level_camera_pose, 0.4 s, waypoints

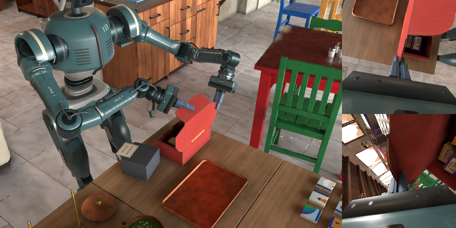R 76 729 1124, 92 39 -10, -35 90 26, 2. L 191 788 1235, -28 87 -41, -82 1 58, 2. Base. Camera 942, 0 56 83, 100 0 0
R519682531592539490465590526002 L548697559472587459418501558002 B500500500

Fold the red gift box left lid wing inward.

R518687531599496484504600498017 L548697559471587459418500558000
